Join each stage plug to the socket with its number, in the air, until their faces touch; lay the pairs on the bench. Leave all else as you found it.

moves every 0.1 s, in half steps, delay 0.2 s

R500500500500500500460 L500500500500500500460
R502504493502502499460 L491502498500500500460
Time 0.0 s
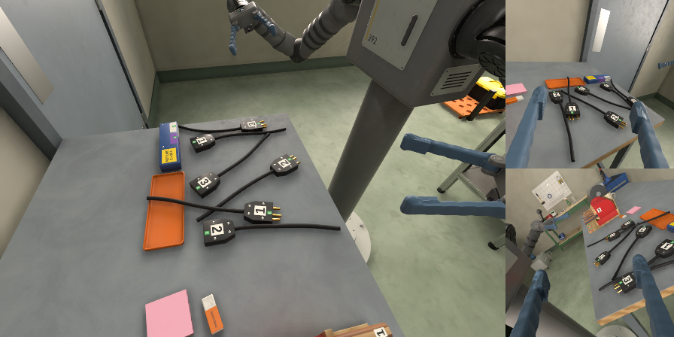C548 R502570448522521405409539488124e554605525 L562570313409516538538495593124e687591329

R504508484508502498460 L479506498499500498460
R509518462516506497500 L451514496499498496500
R514528437526510496467 L419524493500498492460
R519538417536514493500e483504484 L391530491499498490481
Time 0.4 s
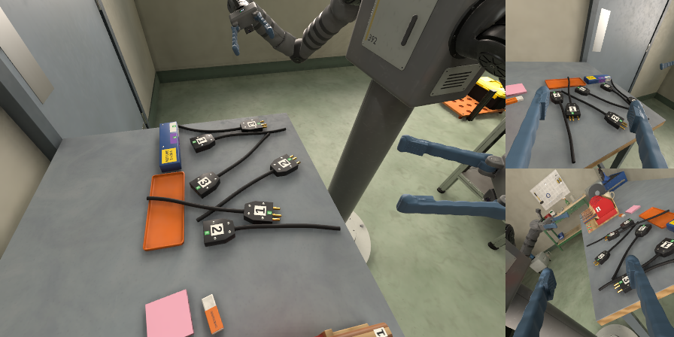C548 R503571446521524405409540490084e554605525 L559570312409516538537495593092e686591326

R521544404541518492500e473502479 L372534491498496488500
R524548399544520493500e461498476 L363538489498496488500
R525550396544522493500e452494473 L361538490498496488500
R524550394544524495500e440488466 L359540488498496488500
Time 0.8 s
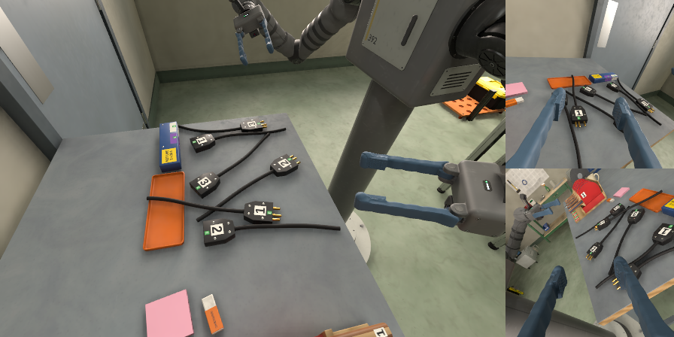C548 R507578430513545412411544509073e550605522 L538576311410522537536493593073e675590308

R524548394544524495500e426484456 L359540488498494486500
R525548396544526495500e414478444 L359540488498494486500
R525548396543526495500e406474430 L361540488498494486500e369464412
R525548396543528495500e394458426 L360540486498494486500e364474430
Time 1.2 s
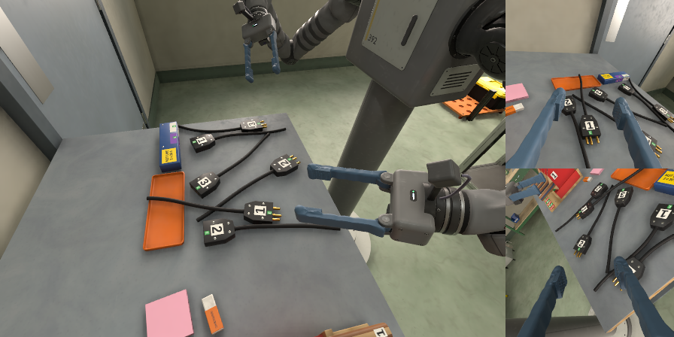C548 R510585416506563423414542528073e540603515 L518582309411528536535491593073e657585290

R525546396541528498500e383434423 L360540486497494489500e358488451
R525546396542530500500e372412415 L366538486496494487500e359500469
R525548396542530500500e371394399 L378538489497494482500
R524548399540530500500e377384378 L403536496497492476500
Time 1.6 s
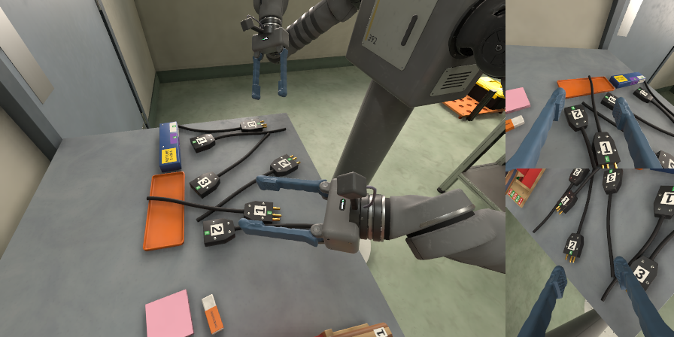C548 R515593399497579439420534549073e522595503 L496588307412534533532490594073e635583280

R524548399540530500500e393378359 L434536503496490468500
R524548401540532502500e410372341 L465532509495486462500
R524548399541532504500e431370327 L485530511493484456500
R523546403539530505500e456376325 L495530512492482454500
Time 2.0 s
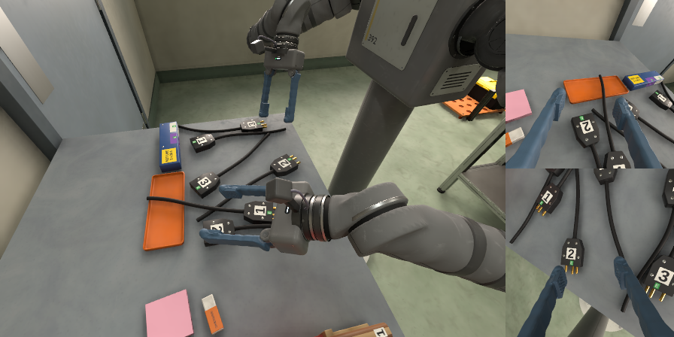C548 R519601381487592462431519570073e505576482 L483595307418550528525486596073e618582278

R521542412535528506500e479388333 L502528512492482452500
R516532430526522505500e495410368 L504528513492480452500
R511522453518516505500e502438410 L504528513492480452500
R505512474e504464451 L504528513491480455500
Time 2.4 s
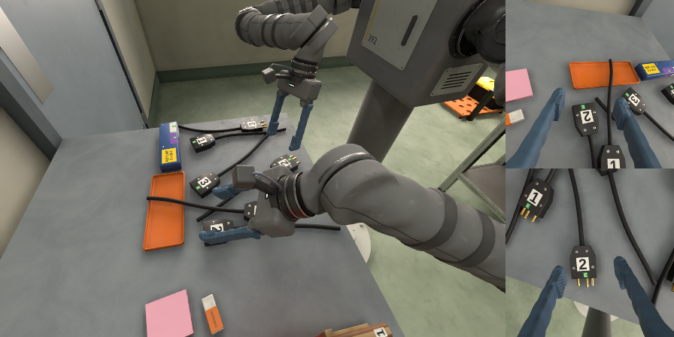C548 R523607368480596481441504580073e499558455 L483599309429568520513485598073e607577276

L504528513491478455500
L504526513489478455500
L505526515489478455500
L505524515487478456500e407448518
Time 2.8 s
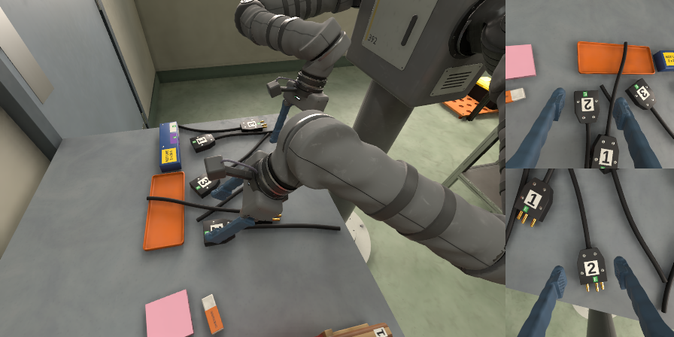C548 R523609365478596485444500583073e500554449 L483603311447584509498488599073e593573277

L505524515487478458500e411440516
L505518511489482464500e425440514
L504514507491486471500e443452513
L503508503495490483500e463468509
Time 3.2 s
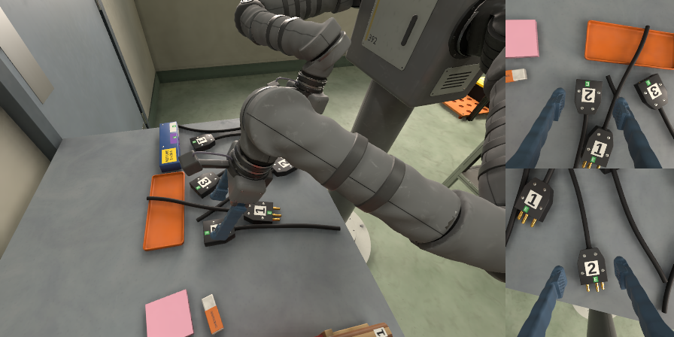C548 R523609365478596485444500583073e500554449 L484607313467594499485496599073e579565280

hold
L501502502499498496500
hold
hold
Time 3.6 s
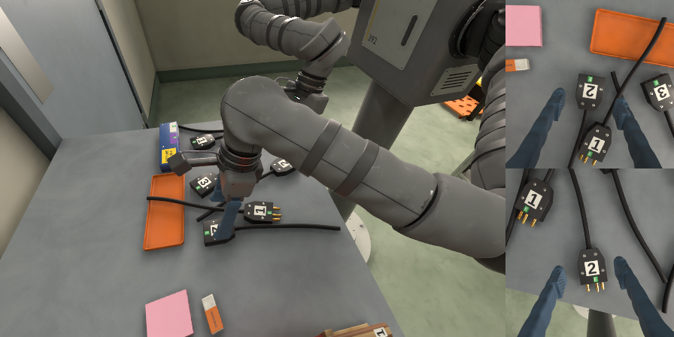C548 R523609365478596485444500583073e500554449 L484608314474597495480500598073e575561281

L500500500
R500500500500500500490
R497518497e500500500 L496518499e500500500
R492546494e500500500 L489548499e497506503
R489566493e500500500 L485572500
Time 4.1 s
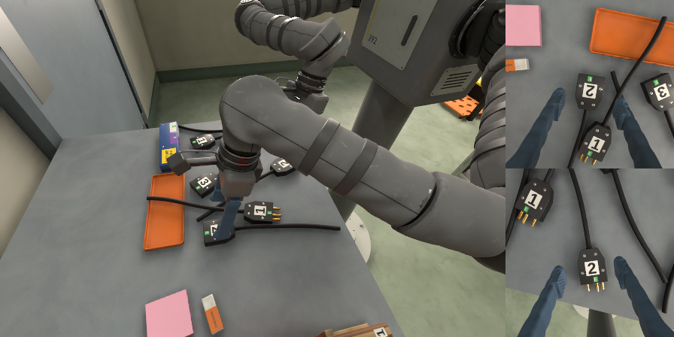C548 R523610365478596485444500583073e500554449 L484609314474597495481500598073e575561281

R490572495500502500500e500502500 L485582500
R491560498499500498500e499500502 L492574500
R493544504499498498500e498496507 L496560499
R491526511500494500500e494490514 L498540501
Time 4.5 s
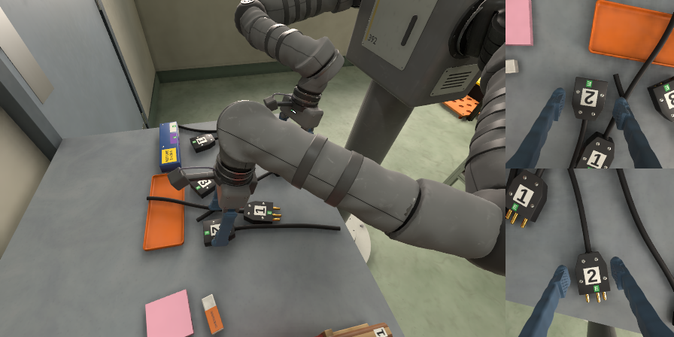C548 R522619364478597486444500583063e500554449 L482620314475597495481500598073e574564282

R489512518500492500500e492484523
R491508517500490500500e490482524
R491508513e493482519
R494512508e495490512
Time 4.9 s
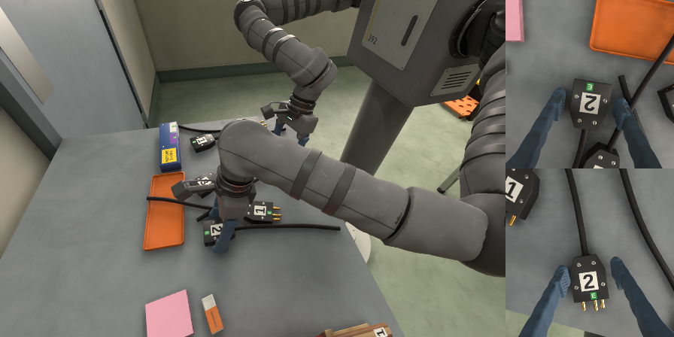C548 R520623366479597485441500581063e499552451 L482625314475597495481500598073e575567283

R497516505500498500500
R499514502
hold
hold
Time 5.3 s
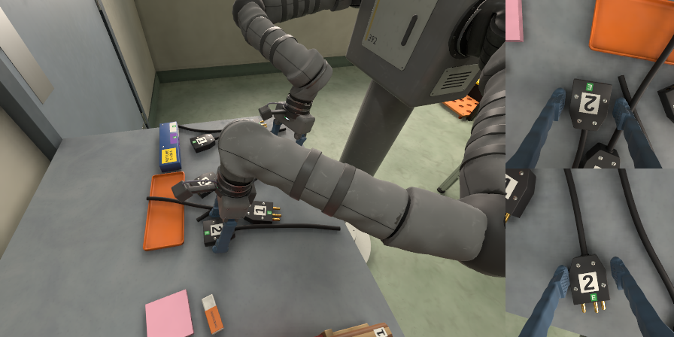C548 R520625367479597484440500580063e499551452 L482625314474597495481500598073e575567283

hold
R500502500500500500460 L500500500500502500460
R500500500500500500460 L500500500500502500460
R500500500500500500460 L500500500500500500460
R500500500500500500460
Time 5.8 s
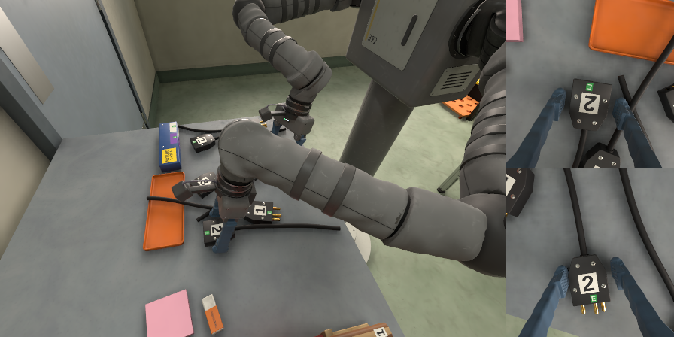C548 R520625367479597484440500580054e499551453 L482625314474597496482500598073e575567283

R500500500500500500490
R500500500500500500490 L500500500500500500460
R500500500500500500490 L500500500500500500490
R502496501 L500494500500500500490
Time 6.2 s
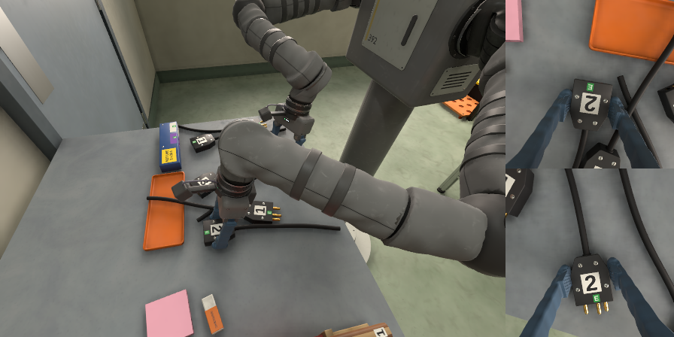C548 R520625367479597484440500580053e499551453 L482625314474597495481500598054e575567283

R505488503501500498500 L500484500500500500490
R519476515503500495500 L500456500
R540464530506500492500 L500422500
R555446542506500492500 L500390500
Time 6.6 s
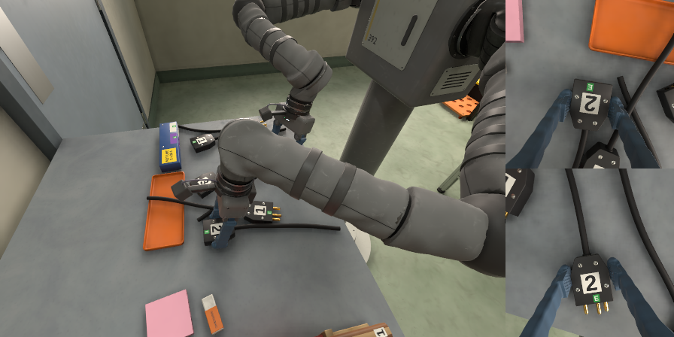C548 R521623368481597485440500580053e498550453 L482622314474597495481500598054e575566283

R559426545506500492500 L500366500
R546404536 L502360501502500499500
R525386522501502498500 L504364505506498500500
R500388506493506498500 L507388515515496502500
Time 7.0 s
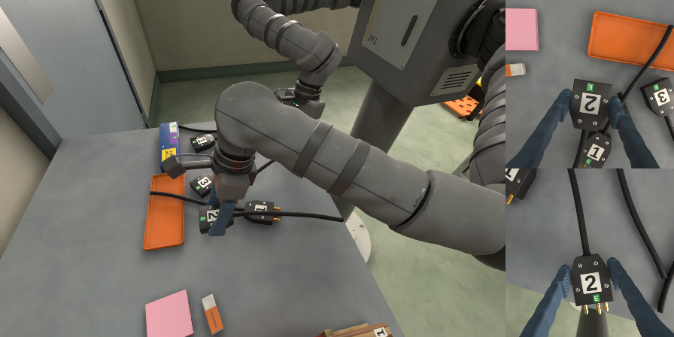C548 R529614374484598487440500580053e497544454 L482604314474596495481499598054e573556281

R475406495485512498500 L508418525527494506500
R457434488474520497500 L510446534538492507500
R440458483468526497500 L514464540545490509500
R431474479463530495500 L515470542548488508500
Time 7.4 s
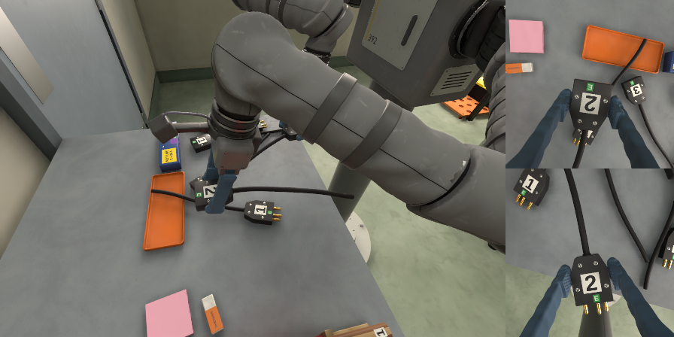C548 R527598374484597482444506583053e496537459 L483589317471596506479488597054e574551279

R427482478459532496500 L515474543550488508500
R427484478458532494500 L515474543552488507500e537556497
R427484480458532492500 L515476542552488505500
R427484480457530490500 L515474543552490505500
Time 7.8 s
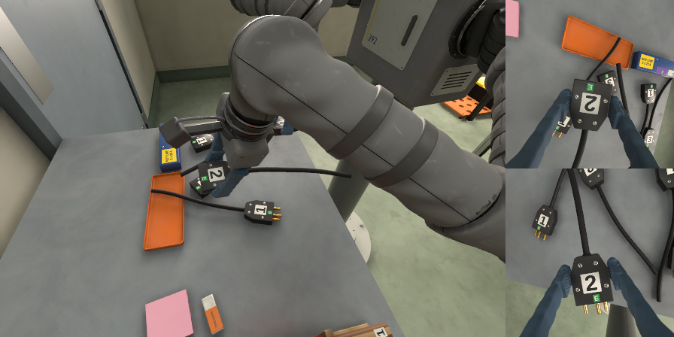C548 R516595371483592465459526587053e495544470 L485585324465589528474462589054e580558277

R425484481459530487500 L515474543551492503500
R425484479458528486500 L515474543553492503500
R425482479458528486500 L515474543554492500500
R425482479457528484500 L515474543554494498500
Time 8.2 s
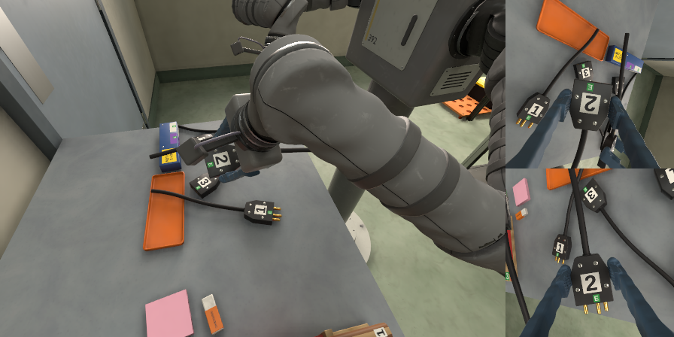C548 R505592367483584448476547585053e497555480 L487581331461577550471438573054e585567278

R425482481457526482500 L517474543553496496500
R425484481457524482500 L517474541553496496500
R425484481456524480500 L517474541553496496500
R425482481456522478500 L517472541553498495500
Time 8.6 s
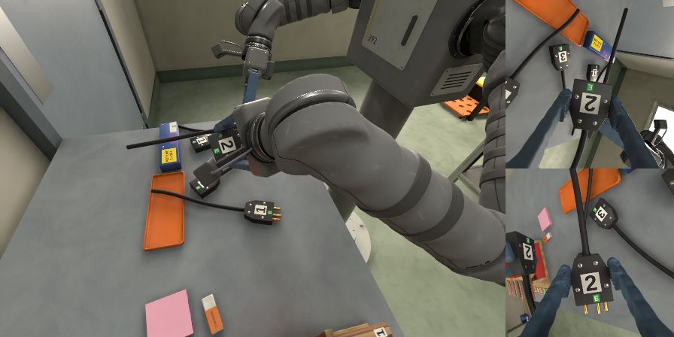C548 R493589364482572433493567574053e501567487 L490577337459560569468420551054e589576280

R426482483458520477500 L517472541553500495500e514568538
R426482483457520475500 L517472541552502493500
R426482483457518475500 L517472541552504493500
R427482480456518473500 L518472540552504493500
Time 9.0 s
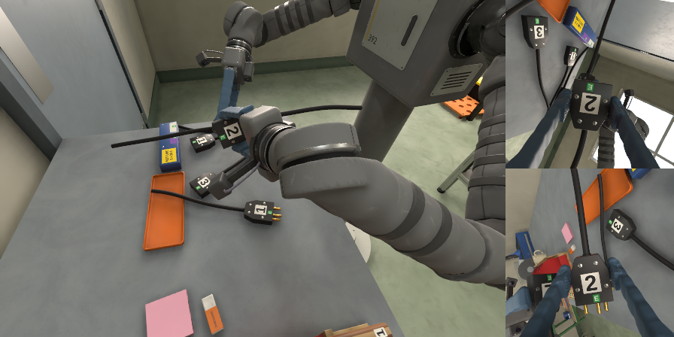C548 R480586360483556419513583554053e506578490 L493572345460537584466409523054e592586285

R425482481458516473500 L518472540553506490500
R430482482458512471500 L516474539552506491500
R434480482460510472500 L514474538552508491500
R452480485463510476500 L502482533543508491500
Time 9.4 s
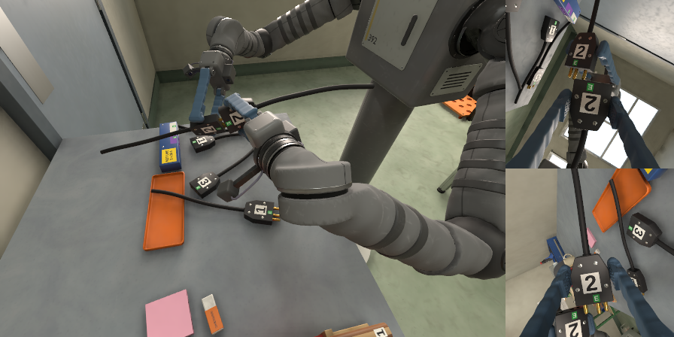C548 R469583357484539409530589533053e511587487 L495568351464513592462408498054e593596293

R474478489471508481500 L485494526534506494500
R496480493481506487500 L472504517522504496500
R506486498 L467510510
R510490497 L475510506
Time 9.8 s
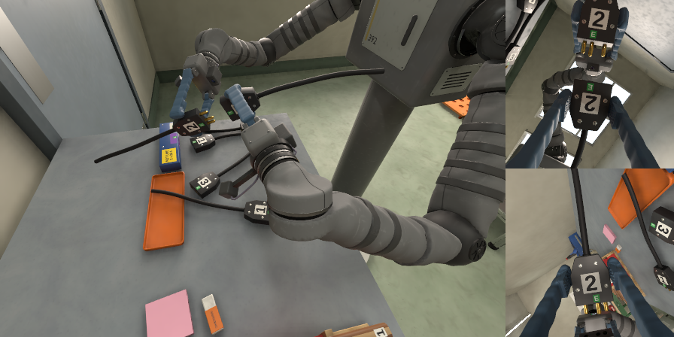C548 R464581355484528405541589519053e515592484 L494566355467498594459410484054e591602300

hold
hold
hold
L498500501
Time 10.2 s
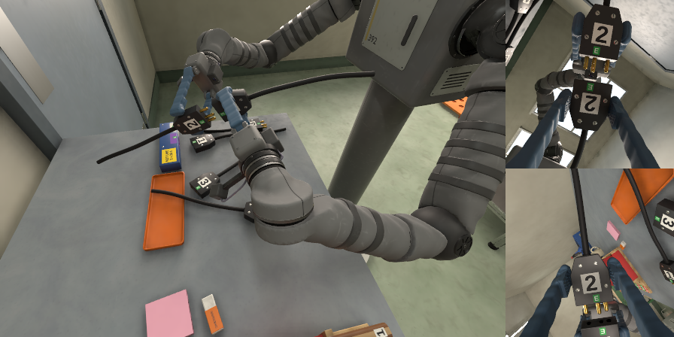C548 R466579355484527405542589518053e515593484 L491568355467496594459411482054e589602302

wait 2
R504498501498498501500
R510496499496498501500
R514496498496496499500
R516494497
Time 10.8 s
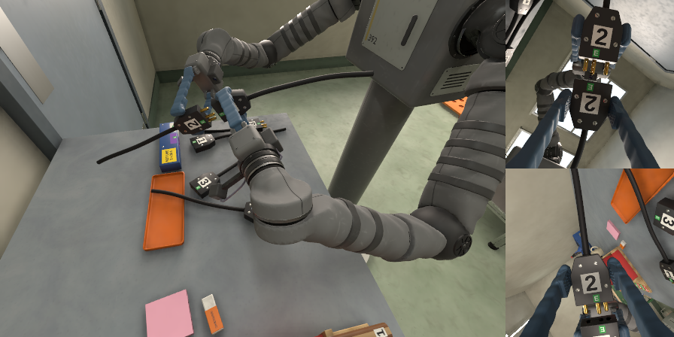C548 R466579355484526405542589518053e515593484 L490568356467496594459411482054e588602302

R516494497498498499500 L499500498
R518492499
R521490500498498501500 L498502499
R525488499498498501500 L494502500500498500500
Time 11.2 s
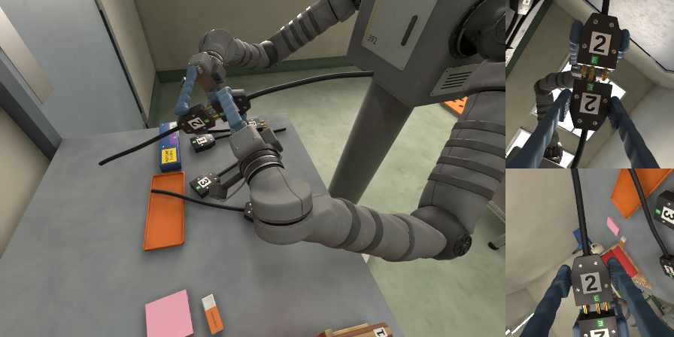C548 R469578354485525404542589517053e516594484 L490568355467496594458411482054e588602302

R529486498498496499500 L491504498498496501500
R532486496 L487506498498494501500
R532484495 L482510497496492501500
R534484494498494499500 L480510496e497506509
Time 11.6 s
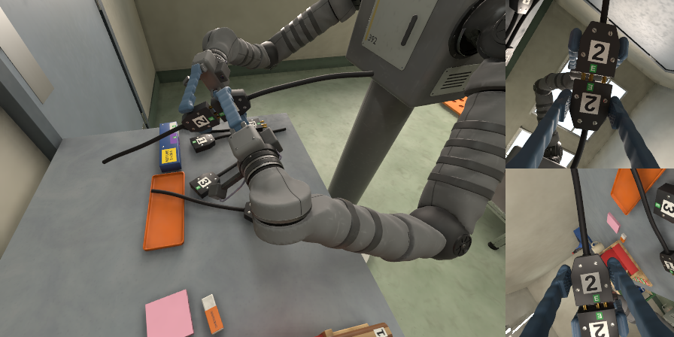C548 R471577354485524404542589516053e517594484 L490568356467497594459411482054e588602302

R534486494 L480512496496492501500
R533486492 L478512496
R527488494 L482510497
R522490496 L484508496498494501500
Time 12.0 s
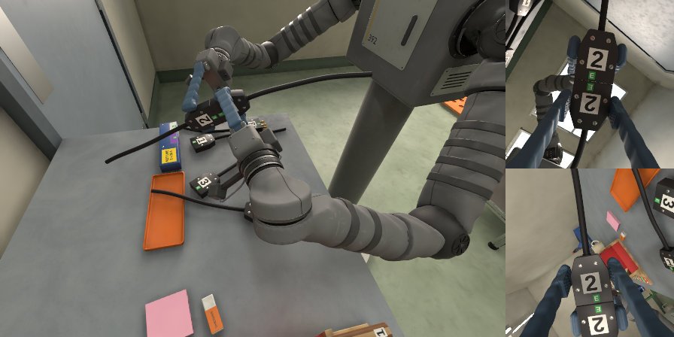C548 R473576354485524404542589516053e517595485 L490568355467497594459411483054e588603302

R516492497498496499500 L491506498498496501500
R510496499500498500500 L498502499500498500500
R507498502 L500500500502500499500
R505498503 L500500500
R502498501 L500500500
R502498501499500502500
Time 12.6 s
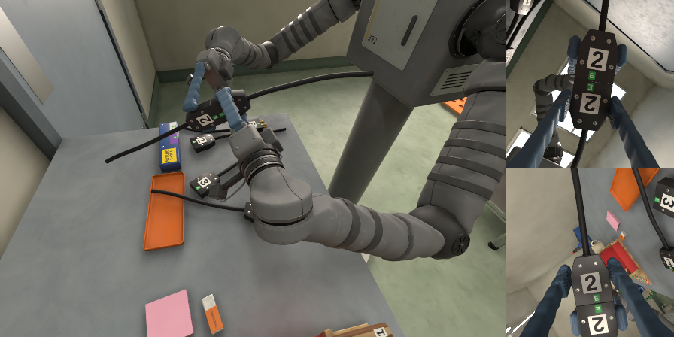C548 R473576354486525404542589517053e517595485 L490568356467496594458411482054e588603302

hold
hold
hold
hold
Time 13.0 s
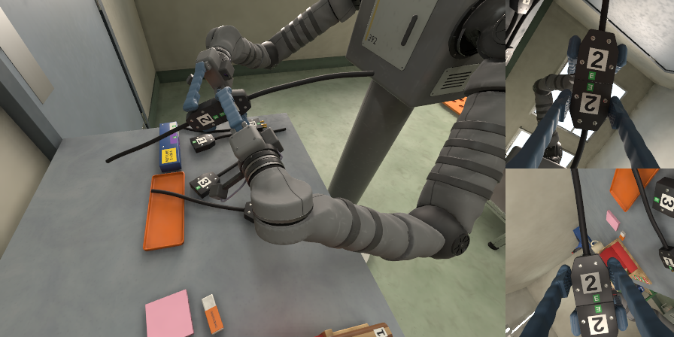C548 R473576354485525404542589516053e517595485 L491568356467496594459411482054e588603302

R500500500500498500519
hold
hold
hold
hold
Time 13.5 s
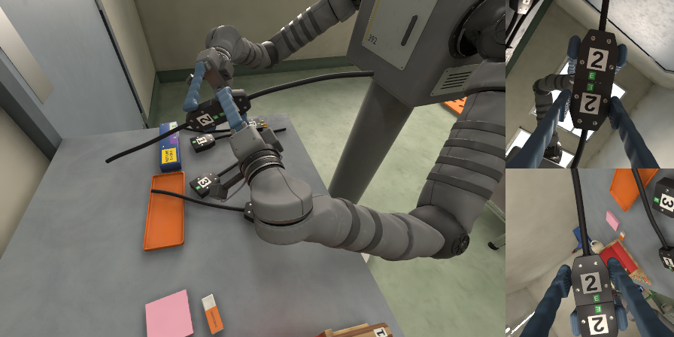C548 R473576354486525404542589517073e517594485 L490568355467496594458411482054e588603303

hold
R501500502
R501498510
R502496527 L501500498499500502500
R504490553 L503506489490500503500
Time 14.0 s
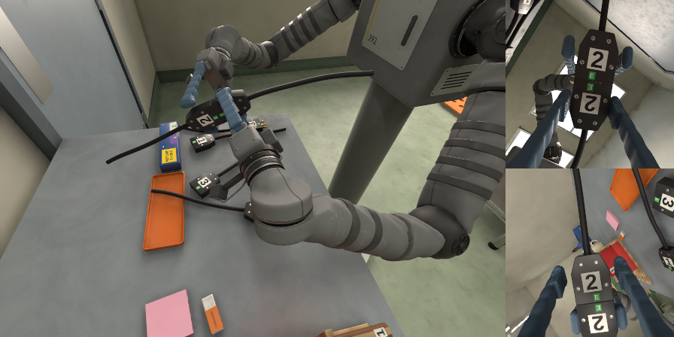C548 R473576355486525404542589517073e517594485 L490568355467496594458411482054e588603302

R505486578502500501500 L504512478481498506500
R506490588508500506500 L508522464469496509500
R503498585516498512500 L511530453460494512500
R499514565525496520500 L512534444454494514500
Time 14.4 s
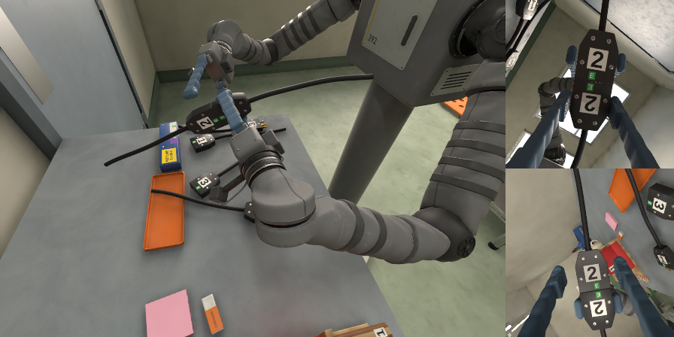C548 R474575365485526404541589518073e518593494 L491570353466503594460409489054e589600299

R495526545535494525500 L512538438450494515500
R490536530540494528500 L512538436450496513500
R489538524542492529500 L514538435448498514500
R488542522544492528500 L514538435447500512500
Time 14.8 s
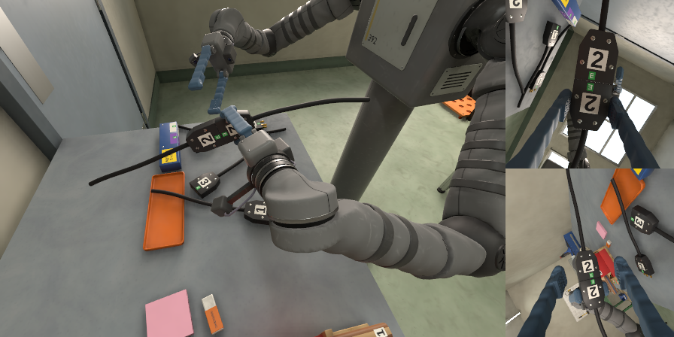C548 R473578373484538409529590532073e516587502 L493576344462524589467406511054e594593290

R488540522544490528500 L514538435447502512500
R488540522545488526500 L514538435447502512500e521448458
R489540524545486526500 L514536435448504509500
R490540524545484524500 L514536435448504509500
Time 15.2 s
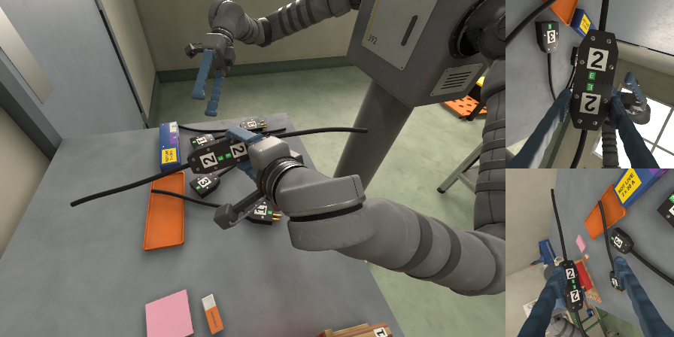C548 R471584377480555419513583554073e510578503 L495582334460546579472412538054e598584282

R490540524545484524500 L513536433448506507500
R490540524546482522500 L513538433448508507500
R489540524546480520500 L513536433447510505500
R489540524548480519500 L513536433447512504500
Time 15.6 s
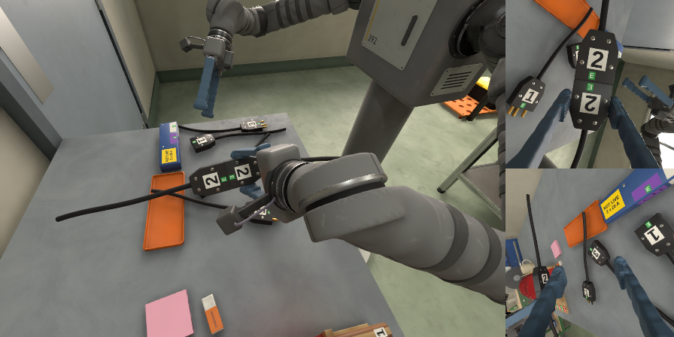C548 R469590381478570432497569573073e505568502 L497588324460565564477425562054e601576277

R490538522547478517500 L515534433446512502500
R490538522546478515500 L515534433448512501500
R490538524546476513500 L515534433448514501500
R490538524546476513500 L515534433449514499500
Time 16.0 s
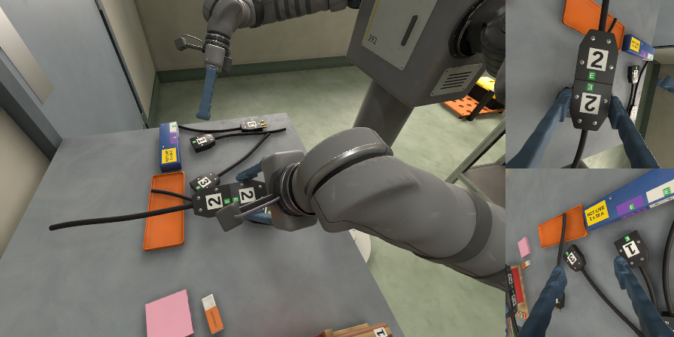C548 R468597384477583449481548586073e501559497 L500594313463581546483446582054e602568273

R490538524545474511500 L515534433449516497500
R489538524547474509500 L515536433448516495500
R489538524546474507500 L516540435450516494500
R490534524543474506500 L514550437454516493500
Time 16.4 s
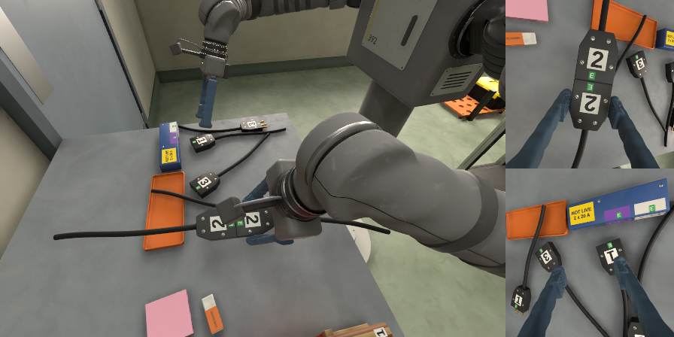C548 R466603388477592467466524591073e498551490 L502599303468591525489471595054e602562271

R494528521537478504500 L513564446460514493500
R496520514528484502500 L509584460469510495500
R497514509517490501500 L505596475480506498500
L505594488489504499500
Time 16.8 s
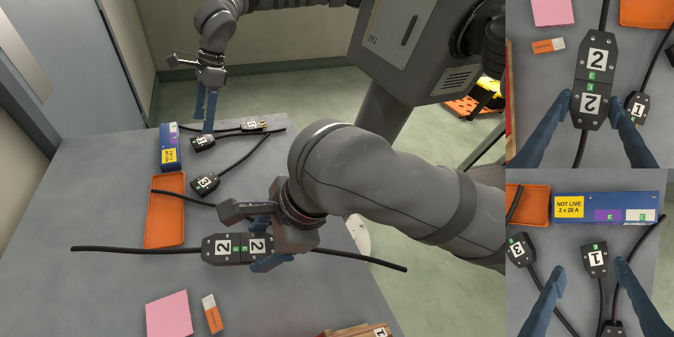C548 R465608391478596485454503589073e496545483 L505611293473596504497495600054e602560270

L503582495
L502558499
L500536500
L500518500
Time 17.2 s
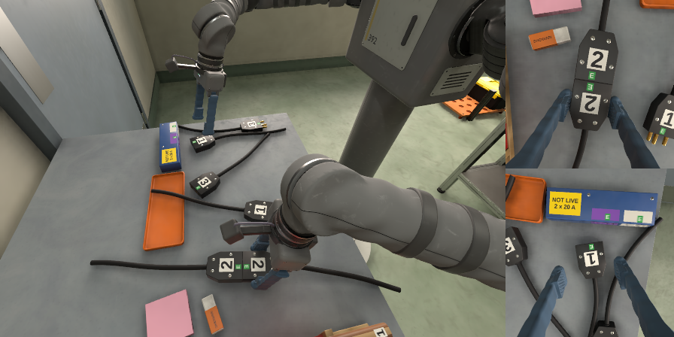C548 R464609392478597487453501588073e496544482 L505623292474596502498498600054e603565272

hold
hold
hold
L500500500500500500519
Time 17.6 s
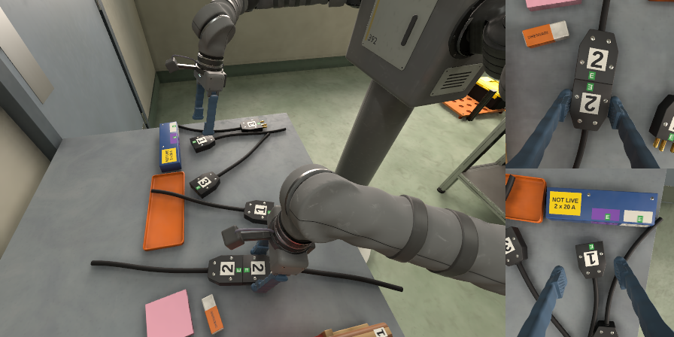C548 R464609392478597487453501588073e496544482 L505625292474597501498498600054e603566272

hold
hold
hold
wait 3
L500492500
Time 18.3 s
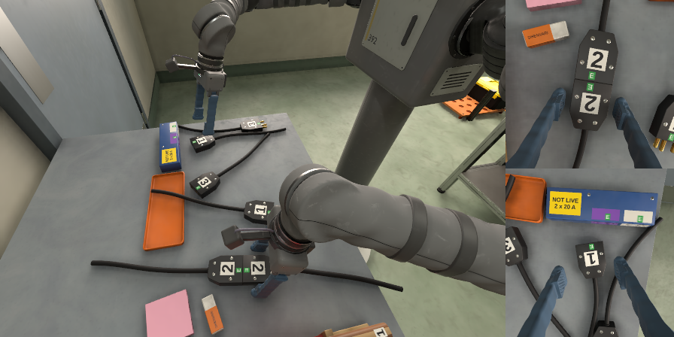C548 R464609392478597487453501588073e496544482 L505625292474596501498498600073e603566272

L500480500
L504454499
L509428502e502476493
L512408513500502500500
L512400534500504500500
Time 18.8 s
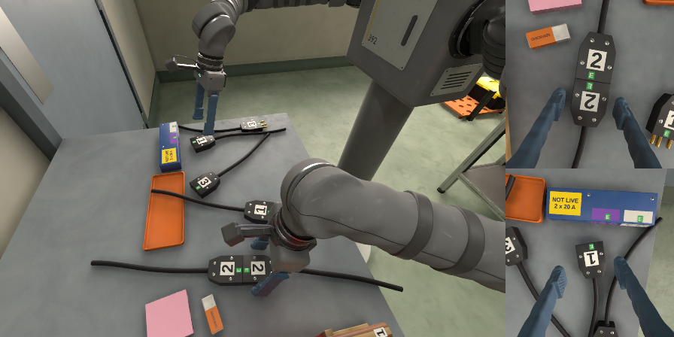C548 R464609392478597487453501588073e496544482 L505619292474596501498498600073e604563271

L508408562500508500500
L504424589499512498500
L500454611498514499500
L498482624498516499500
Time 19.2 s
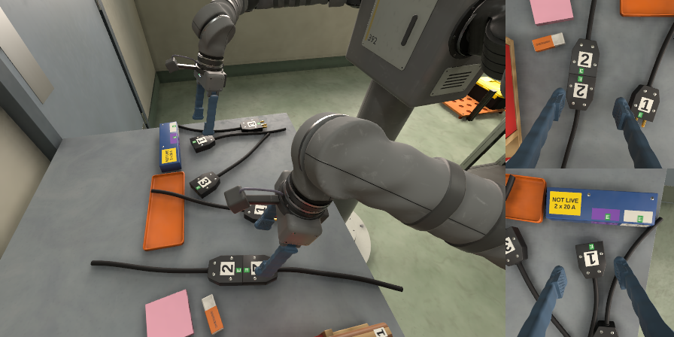C548 R464609392478597487453501588073e496544482 L507605300473596502501498600073e601559270

L497512622498516499500
L497530614499514498500
L498536589500512500500
L498530561500508500500
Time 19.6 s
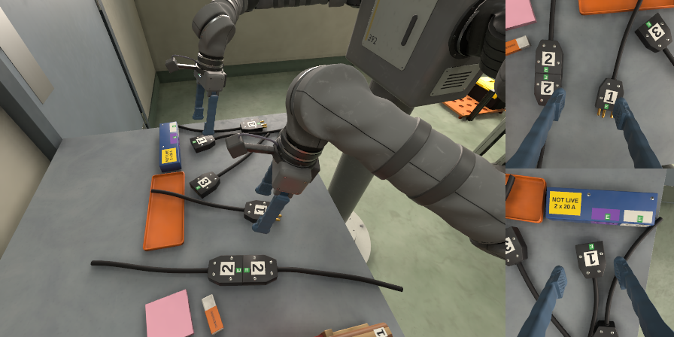C548 R464609392478597487453501588073e496544482 L506604319474597502510500600073e591561273

L500520534
hold
L500504506
hold
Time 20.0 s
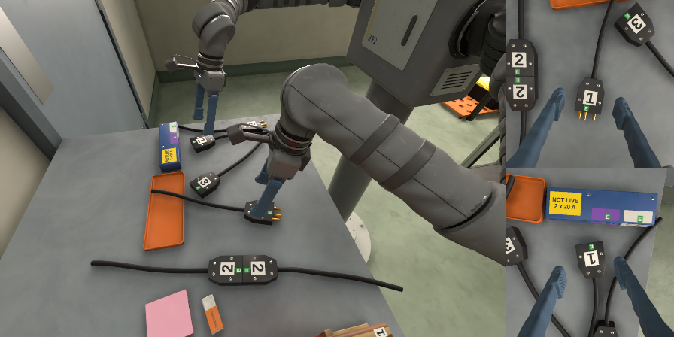C548 R464609392478597487453501588073e496544482 L506608326474597503513500599073e588564276

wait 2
R498512499 L496512501
R495526497 L492526502
R491552497 L487552504500502500500
R488570495 L483570505
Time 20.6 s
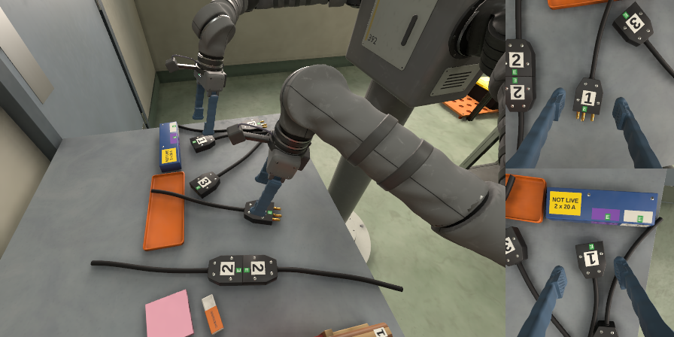C548 R464609391478597487453501588073e496545481 L506609327474597503513500599073e588565276

R488576495 L487578504e505544515
R493568496 L489572503500502500500
R496550499 L494554502
R498534499 L498536501
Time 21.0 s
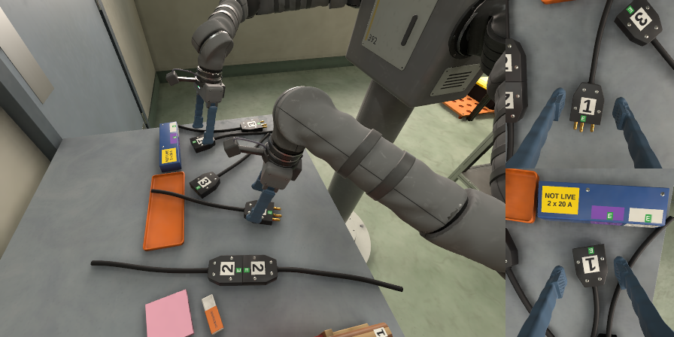C548 R463620391478597488453500588073e496551480 L503619327475597504514500599073e588571278

L499520498
R500508500 L500510500
hold
hold
